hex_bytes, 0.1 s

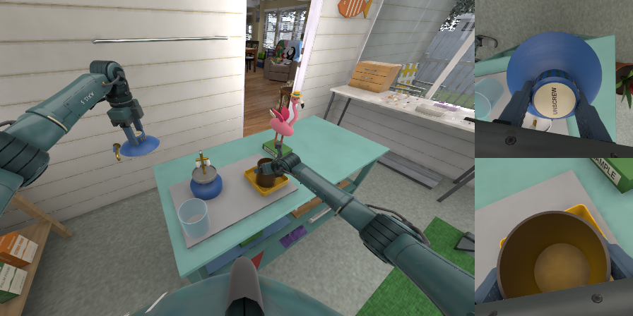R 138 517 551, -22 73 65, 95 0 32, 99. L -360 305 490, -1 100 0, -10 0 100, 52. Base. Camera 604, 0 63 77, 100 0 0

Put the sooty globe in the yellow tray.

80080080080080080025D8008008008008008009E1800800800
